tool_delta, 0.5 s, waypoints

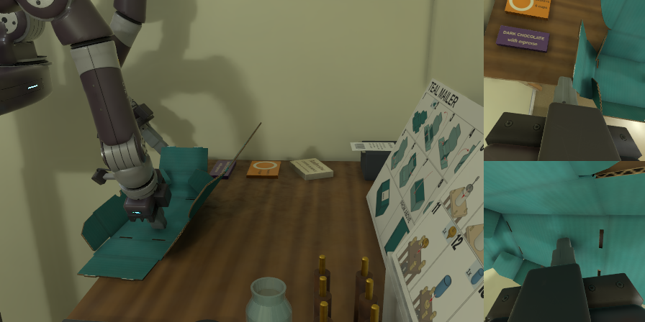R -188 410 848, 9 86 50, -14 51 -85, 0. L -216 323 1104, 66 74 -11, -19 2 -98, 0. Base. Camera 1225, -1 31 95, 100 4 0

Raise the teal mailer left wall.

R497505511499499500500 L535572489500500500500
